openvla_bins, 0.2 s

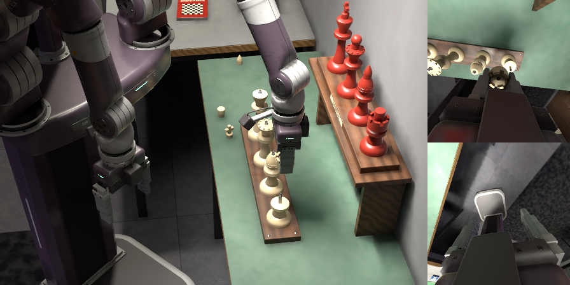R -178 118 1321, 2 75 66, -64 52 -57, 94. L 157 39 1449, 3 74 67, 5 67 -74, 41. Base. Camera 1163, -2 -75 -66

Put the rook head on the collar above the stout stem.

128 128 128 128 128 128 255 123 156 121 127 122 124 97 128 128 128
